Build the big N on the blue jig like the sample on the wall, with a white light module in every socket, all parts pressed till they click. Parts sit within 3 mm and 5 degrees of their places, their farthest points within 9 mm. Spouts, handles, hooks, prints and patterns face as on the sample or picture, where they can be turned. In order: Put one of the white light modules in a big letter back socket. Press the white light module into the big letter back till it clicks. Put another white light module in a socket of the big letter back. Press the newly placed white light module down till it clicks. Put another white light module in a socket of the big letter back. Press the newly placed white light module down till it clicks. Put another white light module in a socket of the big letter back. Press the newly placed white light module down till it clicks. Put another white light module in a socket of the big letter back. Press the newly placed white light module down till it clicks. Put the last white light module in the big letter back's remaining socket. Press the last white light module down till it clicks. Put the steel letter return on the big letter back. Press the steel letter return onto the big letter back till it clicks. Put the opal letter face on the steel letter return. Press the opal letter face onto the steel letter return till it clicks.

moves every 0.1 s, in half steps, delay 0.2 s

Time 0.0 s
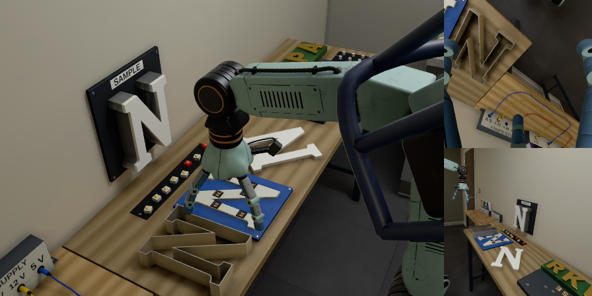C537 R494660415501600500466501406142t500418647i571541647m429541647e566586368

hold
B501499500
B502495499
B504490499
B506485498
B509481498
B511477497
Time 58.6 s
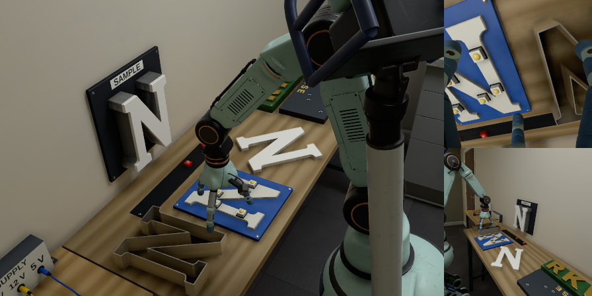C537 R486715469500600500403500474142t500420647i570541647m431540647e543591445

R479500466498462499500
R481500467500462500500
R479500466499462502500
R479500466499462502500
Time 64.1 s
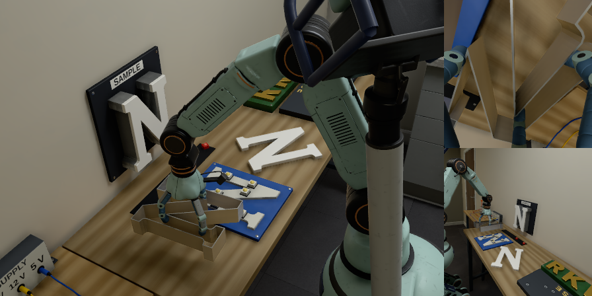C537 R469713463500600500455500411112t500431645i553531647m448532647e532596445

R565498582502504501500
R566500580502504499500
R564504580502504499500
R559506574502504499500
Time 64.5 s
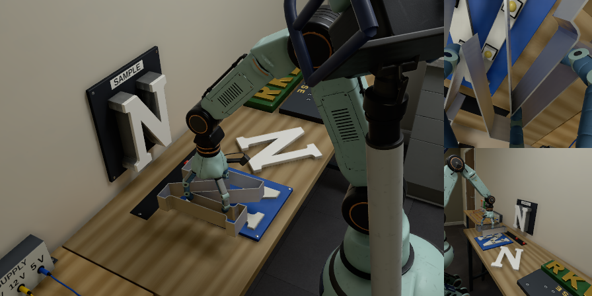C537 R483713481500600500452500412112t500426644i552526647m448526647e538593448

R544516555
R526522533
R509516513
hold
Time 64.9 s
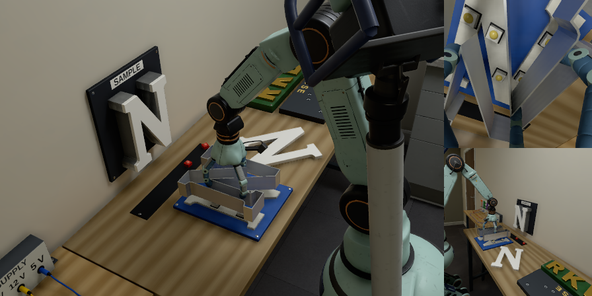C537 R494716494500600500450500413112t500426644i552526647m448526647e541593452

hold
R500498500
R500500500
R502506501498502501500
R502514501494502505500
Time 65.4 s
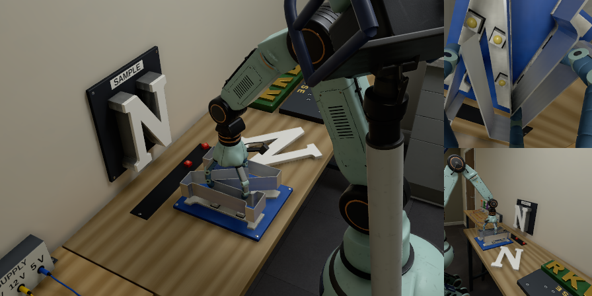C537 R495718495501600501450501413112t500426644i552526647m448526647e540594453

R502522501
R502524499
R501520498500500500500
R500514500
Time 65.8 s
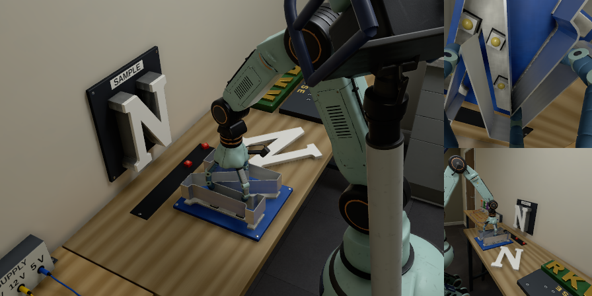C537 R495721495499600498450498414112t500426644i552526647m448526647e538595455

R500512500
R500510500
hold
hold
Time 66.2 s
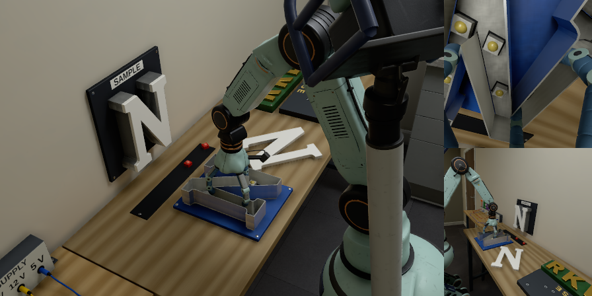C537 R495725495499600498450497414112t500426644i552526647m448526647e536596457

hold
R501500502t500520502i498502499m501502499
Rt500507501i499501500m501501500
R503500505t500498500i501500500m499500500
Rt500494500i503498501m497498501
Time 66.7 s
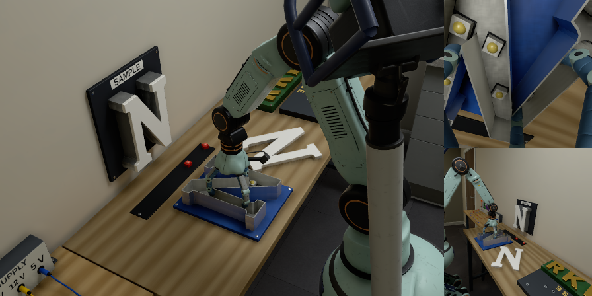C537 R495726495499600498450497414112t500428644i553529647m448529647e536597458

R501500502t500493499i504499500m496499500
R503500505t500494501i513505500m486505500
Rt500499502i515508499m484507499
R501496502t500503502i514508498m485507498
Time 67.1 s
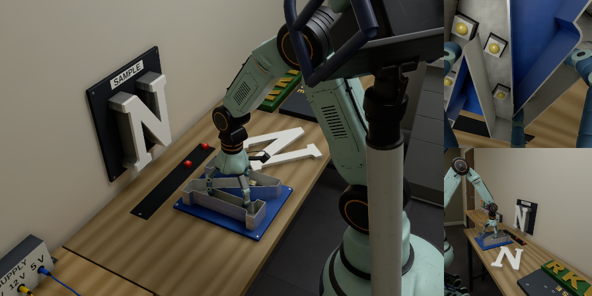C537 R495725495499600498450498414120t500421644i555531647m446531647e536597458

R500472500t500505502i504504499m495504499
R500452500500502500500i498500500m502501500
R498460512501512498500
R496482528501524496500t500501500i497499500m504499500
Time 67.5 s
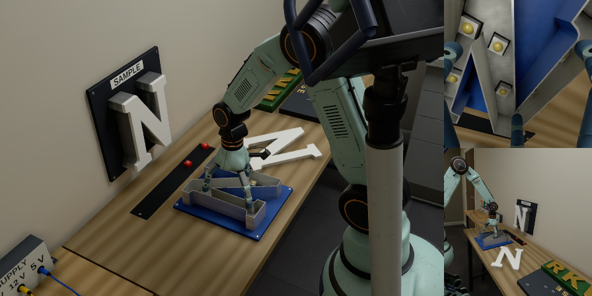C537 R495721496498600498450498414141t500423646i569539646m431539646e537596457

R493502536503528497500
R495512532503528497500i499500500
R499520518502518499500
R500526506
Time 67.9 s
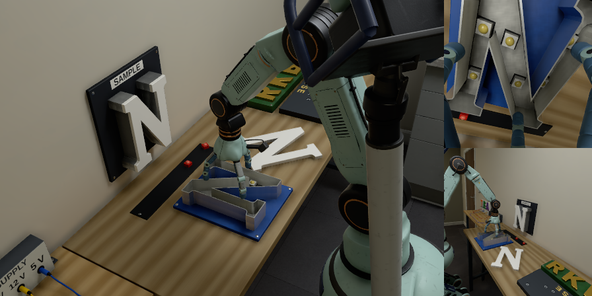C537 R495718502500600500436500423134t500425646i565537646m435537647e538595457

R500526500
R501528498
R501528498
R500524500t500502501i498497501m500499501
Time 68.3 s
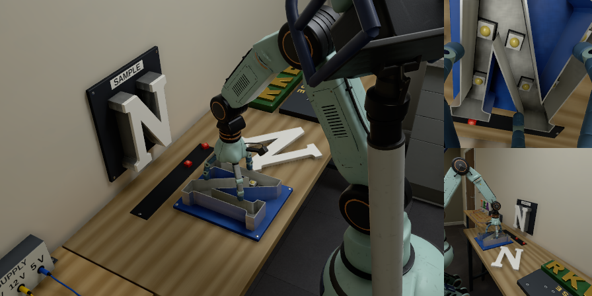C537 R495721503499600501432500427136t500424646i566539646m435538646e536597459

R498504499i497495502m500499502
R498486499t500505502i496494502
R498484499m500499502
Ri498498501m500499500
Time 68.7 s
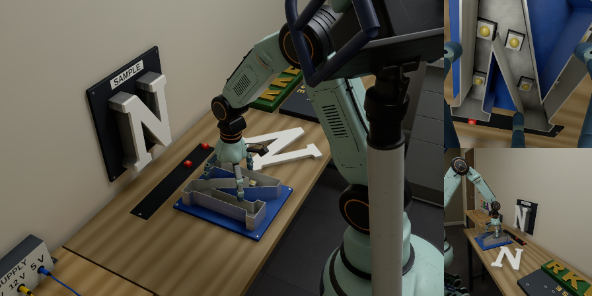C537 R495721503499600501432500427137t500423646i567539646m435538646e536597459

R500496500t500499500i500501500
Rm500500499
R501498502t500502499i498500499m503499499
R507486511500504500500t500507501i490494502m510495502
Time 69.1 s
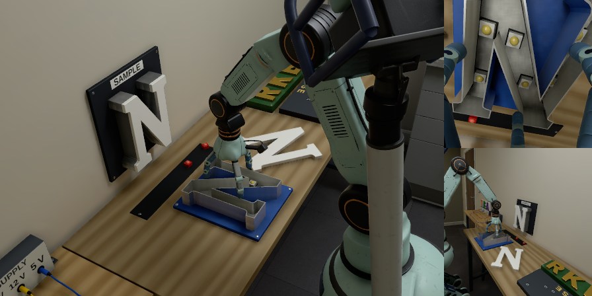C537 R495719503501600500432501427132t500426647i564536647m435537647e537596458

R517476526500512500500t500502500i499499500m502499500
R532478552500530500500t500509501i488493502m512493502
R547486573500548500500t500498499i504502499m497502499
R555494581500556500500
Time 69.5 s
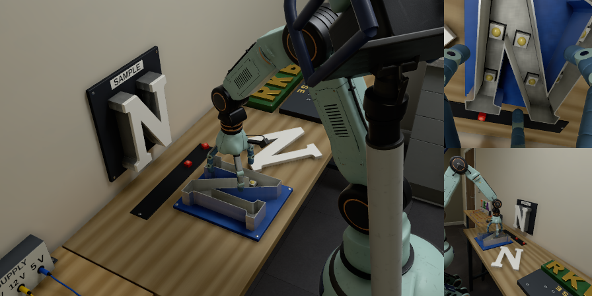C537 R497716507501600500427501432122t500430647i559534648m441534648e538595458

R557498582500558500500
R556500584501560498500i503502499
R556502586501560498500
R554502583502560501500
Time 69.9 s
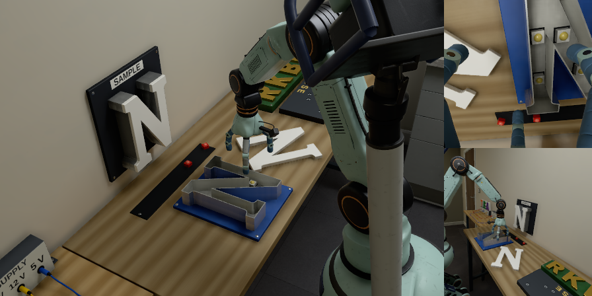C537 R509714525500600500405500468126t500429647i562535647m439536647e541597465

R554500583502560501500
R556500584501560498500
R556504584501560498500
R556514584502556501500
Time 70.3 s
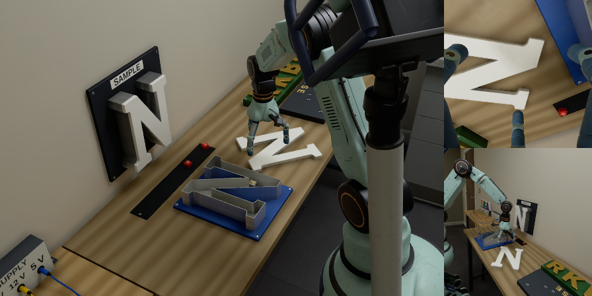C537 R521714543500600499401500513127t500428647i562536647m438536647e543601475

R556526584502552501500
R552542576501544498500
R546554568501534498500
R533548550502524501500
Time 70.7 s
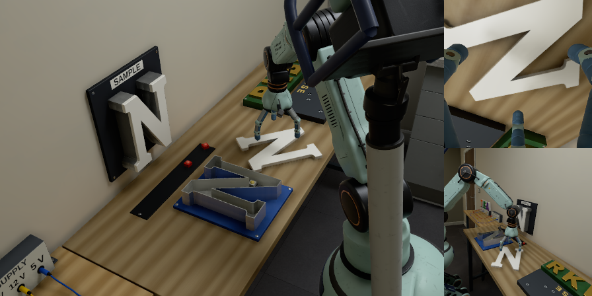C537 R533718561500600499414501552127t500428646i562536647m438536647e546608488

R523534534502516501500
R512516516
R503506505502502499500
R500500500
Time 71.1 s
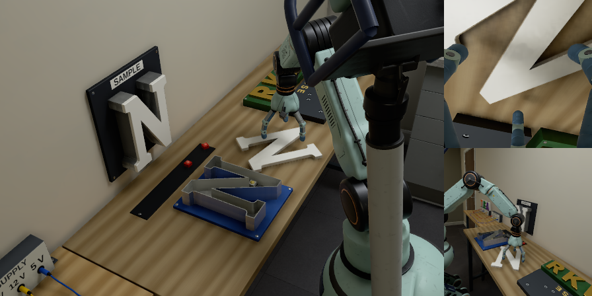C537 R540727571500600499424501565127t500428646i562536647m438536647e548617499

hold
hold
hold
R499508498499496502500t500507500i496498500m504498500
R499514496499494502500
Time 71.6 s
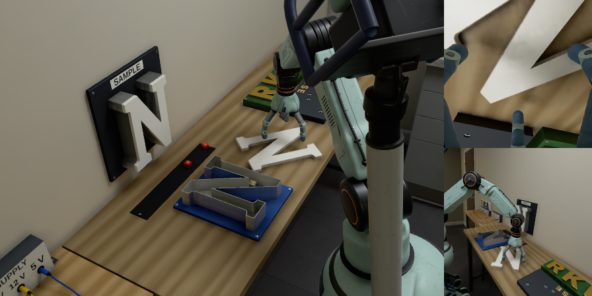C537 R540728571501600500424500565127t500428646i562536647m438536647e548617499

R501524496i496498500m504498500
R501528498i496497500m504498500
R500524500i496497500m504498500
R499514502t500501500i496497500m504497500
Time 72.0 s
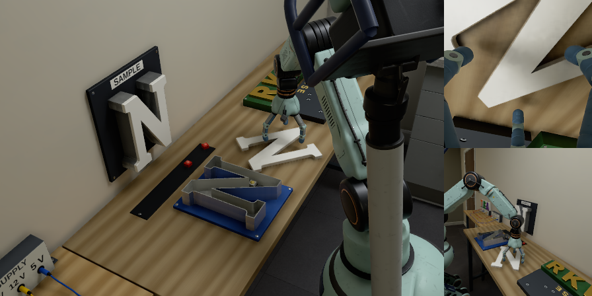C537 R540731570500600500423500563118t500435646i559534647m442534647e548618500

R499508502t500502500i495498500m504497500
R499504502t500503500i495498500m504497500
R499502502t500503500i495498500m504498500
Rt500503500i495497500m504498500
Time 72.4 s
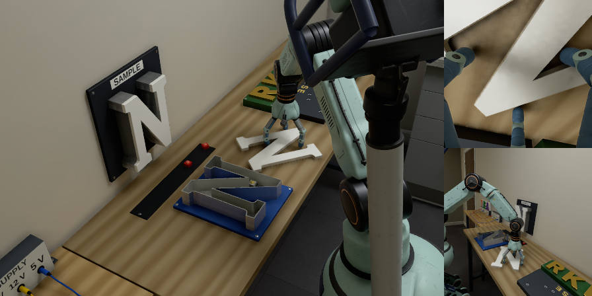C537 R540734570500600500423500563110t500436647i554531646m446531647e548620501

R499500502t500503500i495497500m504498500
Rt500504500i495497500m504498500
Rt500504500i495497500m504497500
Rt500504500i496497500m504497500
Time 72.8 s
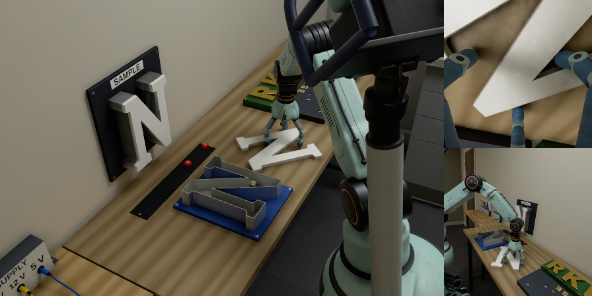C537 R540735571500600500423500563100t500440646i548528646m450529647e548620502

Rt500504500i496497500m499500500
Rt500504500i496497500m499500500
Rt500504500i496498500
R500500500t500504500i496498500
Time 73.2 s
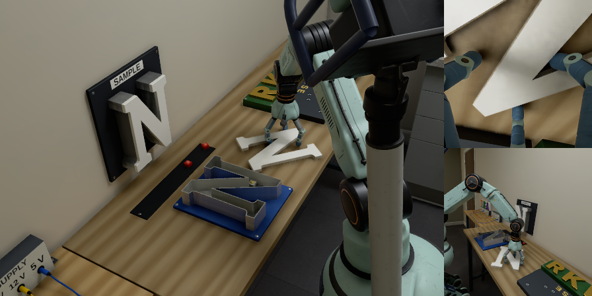C537 R540735571500600500423500563091t500445646i543525646m452528647e548621502

Rt500505500i496497500
Rt500505500i496497500
Rt500505500i496497500
Rt500505500i500499500
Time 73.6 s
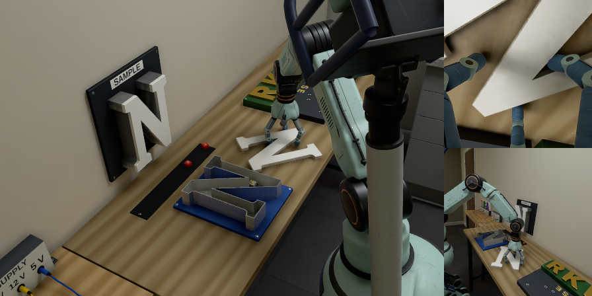C537 R540735571500600500423500563087t500450646i541524647m451528647e548621502

Rt500505500
Rt500505500
Rt500505500
Rt500505500i500499500
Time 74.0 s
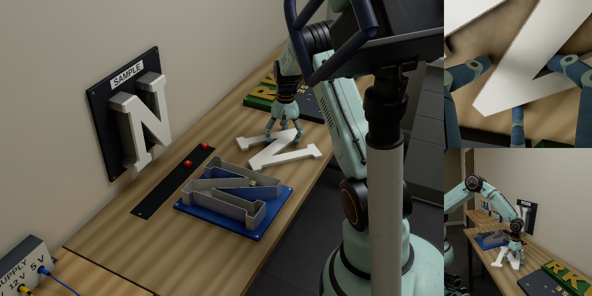C537 R540735571500600500423500563082t500456646i540524647m451528647e548621502

Rt500505500
Rt500505500
Rt500505500
Rt500507498i490493498m511494499
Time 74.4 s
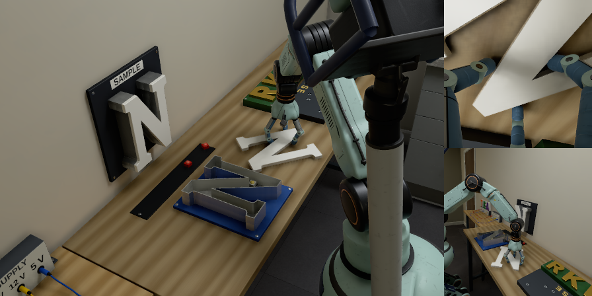C537 R540735571500600500423500563079t500462647i541524647m451528647e548621502

Rt500521493i472483492m530483495
Rt500532485i458475480m545474485
Rt500535483i461475480m545473482
Rt500539481i466475481m546470480
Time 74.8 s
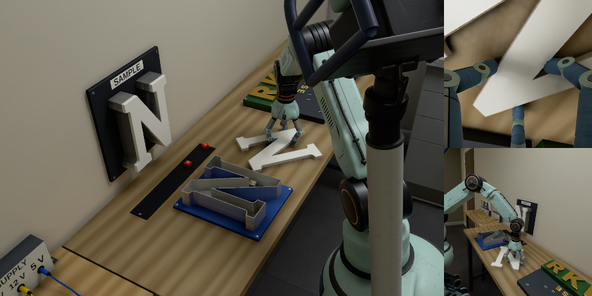C537 R540735571500600500423500563071t500464646i535523646m454527646e548621502

R500498500i468475482m545469480
R499482498t500537482m544468479
R497458497m543467480
R496428493
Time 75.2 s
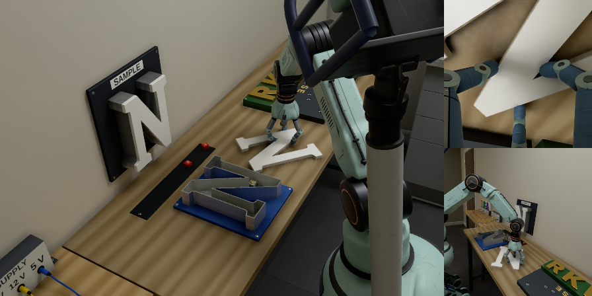C537 R540734571500600500423500563065t500465646i529521645m457528646e548621502

R495408488500502500500i471476482m542466480
R485408466498510501500i472475481m541465479
R472422441498520501500
R460454419498528501500i472476482m540464480
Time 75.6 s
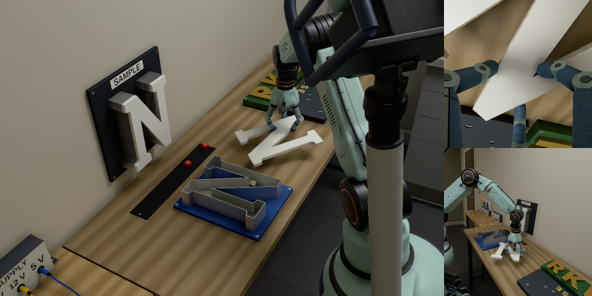C537 R539719569500600501424500565063t500465646i527519646m458528646e548614496

R456482405498534501500
R454496403498536501500
R453498400498536501500i474476483m539463480
R453498400498536501500
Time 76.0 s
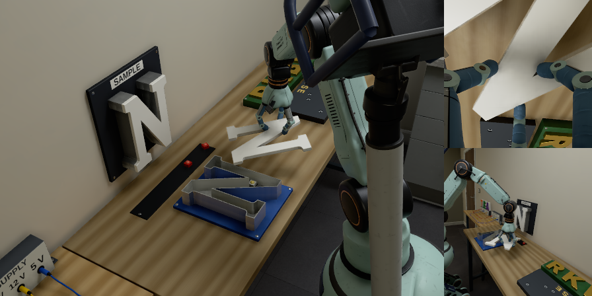C537 R530711551499600500440499580063t500465646i527519646m458528646e547603481

R453496400495538503500
R454496403495538503500i475476484m539462480
R454498403497538503500
R454502405497536503500i476477484m538462479
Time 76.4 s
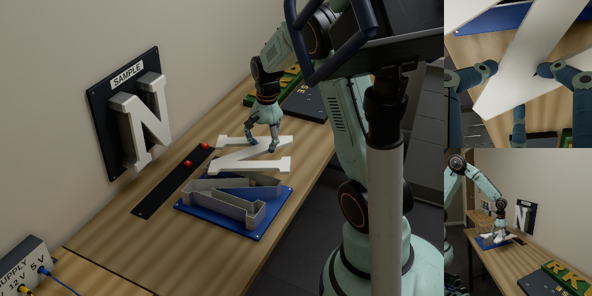C537 R520711529499600500464500593063t500465646i527519646m457527646e545596467

R455508407497532503500
R466520431498524501500i478477485m538462479
R481528461498514501500
R493520483
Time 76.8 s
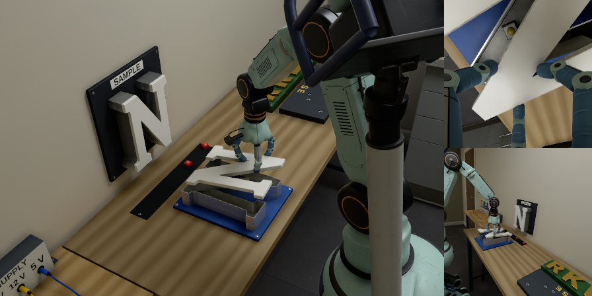C537 R510713509498600500489500599063t500465646i527519646m457527646e546592455

Ri479477486m538461479
Ri480477487
R500500500
Ri482477488m538461479
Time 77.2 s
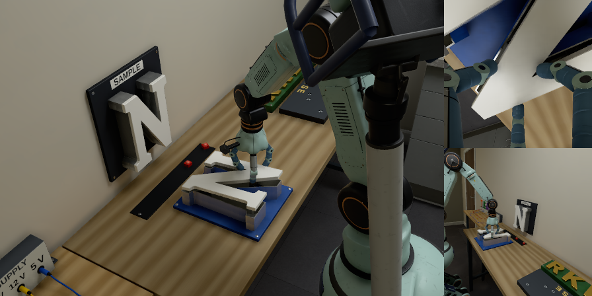C537 R509716506498600500493500600063t500464646i527519645m456525646e545592455

R499506496502500507500
R498512491507502512500
R498510491505502510500t499539482i483476488m538462479
R499502498
Rt499539482i484475488
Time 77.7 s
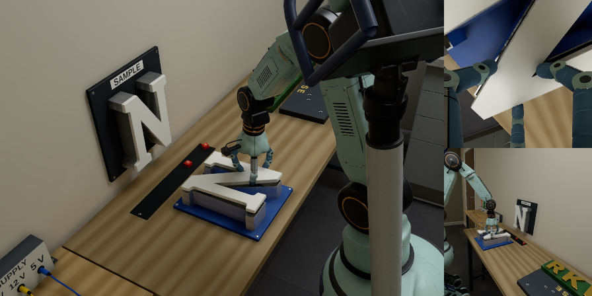C537 R508718505493600503493497600063t500464646i527518645m456525646e545592454

hold
hold
R501500498501500502500t499539482i485475489m538463480
R502502499503500505500
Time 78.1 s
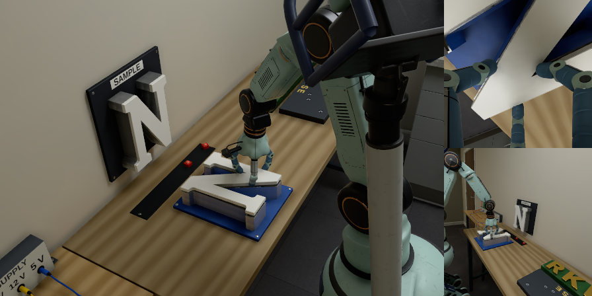C537 R508718505492600504494496600063t500463646i527518646m457525646e546592454

R502506499
R500508500t499539481i486474488
R500506500
hold
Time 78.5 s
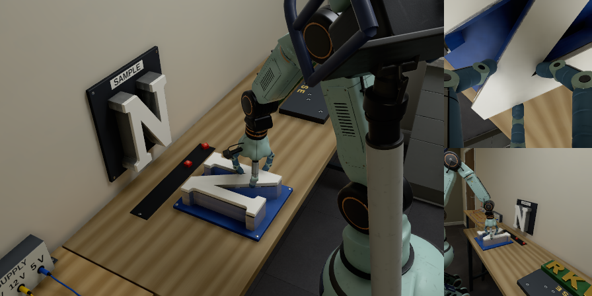C537 R508719504490599505494494600063t500463646i527518646m457525646e546592454

Rt499539482i487474489m538464480
hold
R498504499t499533486i488478491m535470485
R498504499500500500500t500513497i495493498m513489498
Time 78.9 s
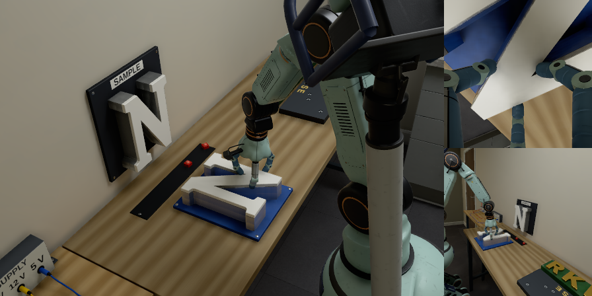C537 R508720505490599505494494600063t500463646i527518646m457525646e545592454

R497502497t500499500i501500500m499500500
Rt500497500i503502500m497501500
R496504499t500495500i505502500m496501500
R496502499t500482500i523511501m488506500
